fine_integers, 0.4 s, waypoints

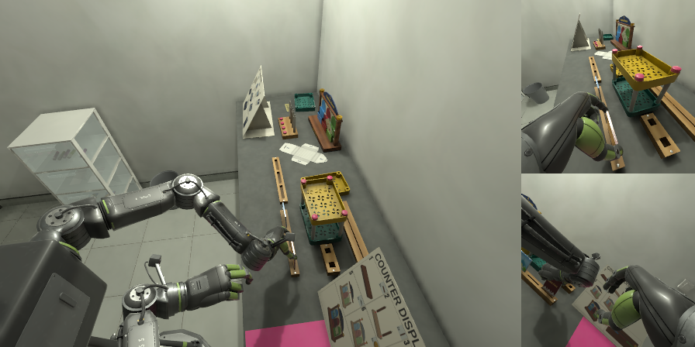R 458 82 285, 53 14 -84, 81 22 55, 39, tips 15 20 124, 23 74 125, 7 74 125, -10 40 66, -21 39 59. L 625 267 117, 55 1 -84, 4 -100 2, 47, tips 14 -5 124, 15 -89 125, 6 -45 65, -10 -42 57, -22 -41 52. Base. Camera 545 -199 925, 0 72 -69, 99 -9 -8
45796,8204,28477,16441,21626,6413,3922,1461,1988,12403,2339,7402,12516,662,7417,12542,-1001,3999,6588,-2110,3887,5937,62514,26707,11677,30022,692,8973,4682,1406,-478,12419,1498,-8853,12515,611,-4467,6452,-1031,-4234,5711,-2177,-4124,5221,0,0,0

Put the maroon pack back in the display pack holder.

45792,8197,28480,16439,21627,6412,3936,1473,1974,12402,2337,7407,12514,659,7422,12538,-1015,3956,6527,-2094,3903,5857,62525,27041,11265,30021,697,8977,3225,1592,-1283,12420,1487,-8105,12545,612,-4469,6444,-1059,-4174,5767,-2119,-4048,5295,20,25,1
